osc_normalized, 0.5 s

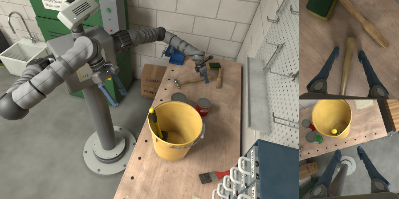R 447 -15 392, 38 22 -90, 49 -87 0, 58. L 332 762 20, 13 40 -91, 95 -31 0, 68. Camera 997 -255 1045, -53 39 -75, 58 81 1

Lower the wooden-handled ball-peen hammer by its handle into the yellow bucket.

[0.000, 0.001, 0.000, 0.000, 0.000, 0.000, 0.07, -0.005, 0.007, -0.007, 0.008, -0.007, -0.012, 0.54]
